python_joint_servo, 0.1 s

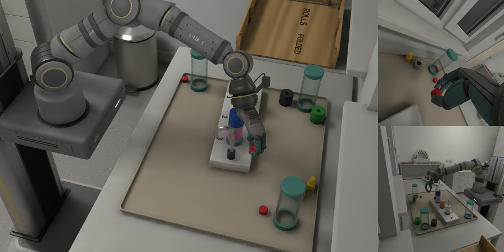R joints -34 50 -49 74 5 47 58, 621 -39 119, 0 0 -100, 56 -83 0, 14, tips 13 26 104, 21 52 105, 6 54 105. Torso joints 474. Base. Camera 687 -839 969, -20 68 -70, 96 28 0
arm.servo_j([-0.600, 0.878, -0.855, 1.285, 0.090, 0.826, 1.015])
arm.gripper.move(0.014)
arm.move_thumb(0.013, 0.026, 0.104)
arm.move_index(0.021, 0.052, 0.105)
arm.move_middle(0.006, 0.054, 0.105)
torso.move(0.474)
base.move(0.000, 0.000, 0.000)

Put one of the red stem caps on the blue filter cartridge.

arm.servo_j([-0.744, 0.637, -0.856, 1.487, 0.002, 0.740, 0.833])
arm.gripper.move(0.000)
arm.move_thumb(0.015, 0.044, 0.098)
arm.move_index(0.019, 0.043, 0.102)
arm.move_middle(0.005, 0.045, 0.102)
